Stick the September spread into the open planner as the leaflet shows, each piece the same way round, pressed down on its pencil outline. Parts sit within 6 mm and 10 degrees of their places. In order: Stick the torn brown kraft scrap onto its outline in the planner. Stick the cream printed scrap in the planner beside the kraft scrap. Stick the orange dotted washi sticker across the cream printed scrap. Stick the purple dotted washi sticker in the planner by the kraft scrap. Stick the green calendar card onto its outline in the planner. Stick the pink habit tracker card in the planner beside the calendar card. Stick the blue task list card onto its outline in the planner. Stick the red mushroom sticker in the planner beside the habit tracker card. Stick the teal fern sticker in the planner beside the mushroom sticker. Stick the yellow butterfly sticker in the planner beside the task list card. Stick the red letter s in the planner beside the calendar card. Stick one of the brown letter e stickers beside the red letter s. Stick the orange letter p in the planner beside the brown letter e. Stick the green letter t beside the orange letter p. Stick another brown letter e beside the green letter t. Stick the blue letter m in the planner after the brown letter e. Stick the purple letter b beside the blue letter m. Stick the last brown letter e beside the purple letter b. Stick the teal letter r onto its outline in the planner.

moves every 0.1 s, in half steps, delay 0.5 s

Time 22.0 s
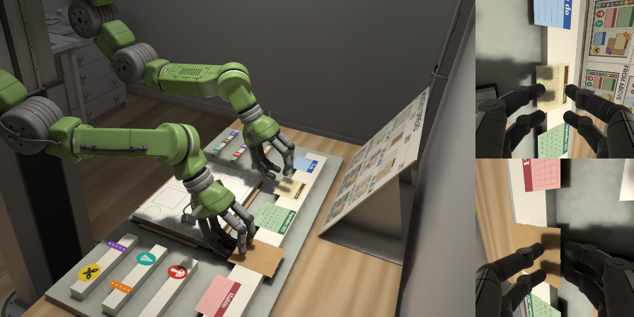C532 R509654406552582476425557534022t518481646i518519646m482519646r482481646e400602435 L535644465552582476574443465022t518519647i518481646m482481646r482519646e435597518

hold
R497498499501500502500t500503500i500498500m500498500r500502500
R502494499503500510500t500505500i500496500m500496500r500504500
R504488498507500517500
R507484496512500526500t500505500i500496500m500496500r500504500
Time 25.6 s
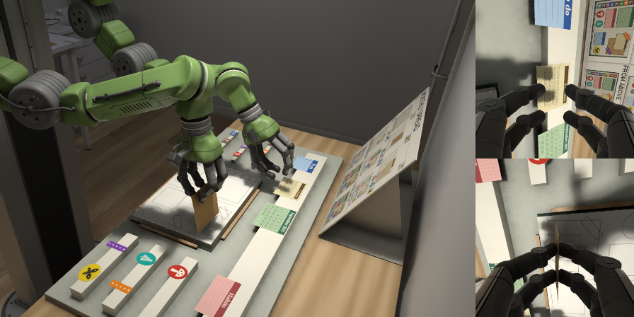C532 R489635426510599494413511548000t518497645i518509646m482508645r482496645e407588436 L535644466552582476574443465022t518519647i518481646m482481646r482519646e435597518

R490516503509500516500
R493518504509500516500
R495516503508500514500
R496514502508500514500i500484493r500509496
R496514502507500512500
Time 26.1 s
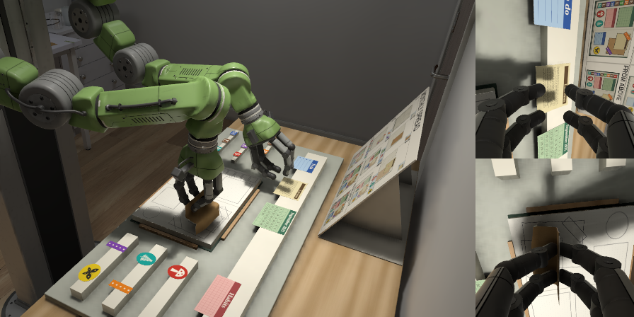C532 R486643428493600504413492548000t519498645i518509646m482508646r482497644e414586435 L536644465552582476574443465022t518519647i518481646m482481646r482519646e435597518

R494514501508500511500
R494512501508500510500
R496510500505500509500
R496506502503500505500
hold
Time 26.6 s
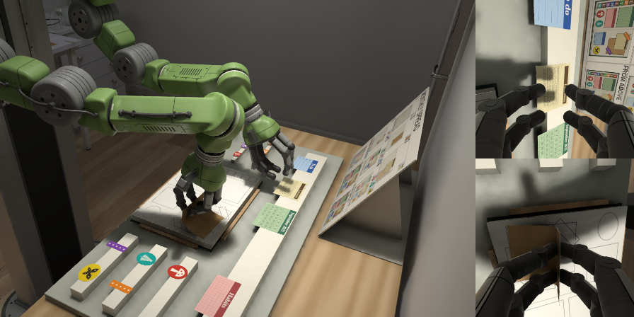C532 R484648429477597512416474547000t518498645i518509646m482508646r482497644e421584433 L536644465552582476574443465022t518519647i518481646m482481646r482519646e435597518

hold
hold
hold
hold
hold
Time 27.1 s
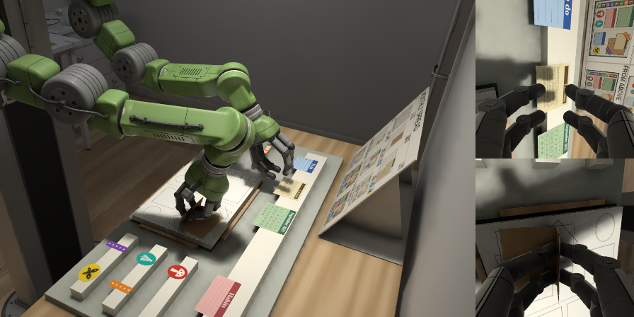C532 R483651429469593517418464545000t518498645i518509646m482508646r482497645e426582431 L535644465552582476574443465022t518519647i518481646m482481646r482519646e435597518

R499498503
Rt500508496i500484492m500486493r500509496
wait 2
R500504500
R502510499m500487494r500508497
R502514499
